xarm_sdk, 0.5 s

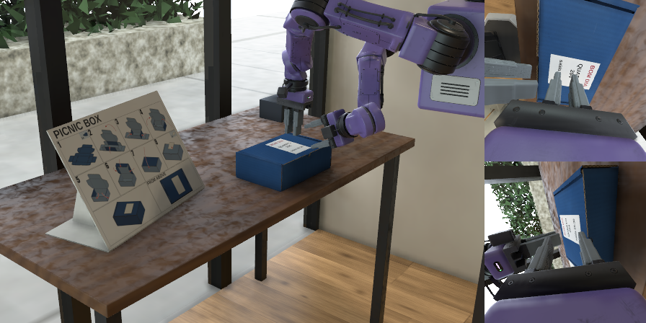R 439 71 133, 86 -28 -42, -42 6 -90, 50. L 508 66 137, 3 -1 -100, 99 -15 3, 19. Base. Camera -259 1602 671, 49 -80 -35, -85 -52 0
right.set_servo_cartesian([439.3, 70.6, 132.8, -115.1, -3.6, -106.2])
right.set_gripper_position(450)
left.set_servo_cartesian([507.9, 66.3, 136.7, 178.1, 0.1, 81.6])
left.set_gripper_position(172)
base.move(0.0, 0.0, 0.0)

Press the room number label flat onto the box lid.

right.set_servo_cartesian([437.0, 57.3, 176.1, -115.0, -3.6, -106.3])
left.set_servo_cartesian([535.6, 89.2, 191.4, 178.3, -0.1, 81.6])
left.set_gripper_position(724)
